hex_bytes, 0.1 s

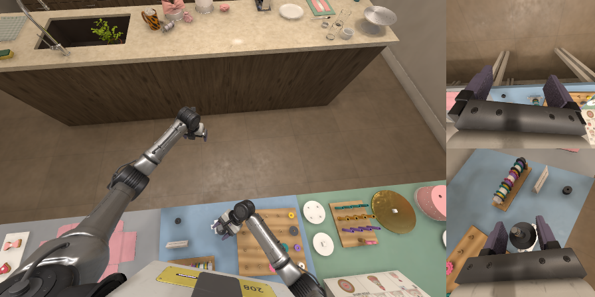R -11 822 -95, -60 60 -53, -66 0 75, 55. L -142 730 353, 0 100 0, 99 0 -15, 94. Base. Camera 1003, 0 93 36, 100 0 0

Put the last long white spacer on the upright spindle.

7E67FF7C980080080055C800800800800800800000800800800
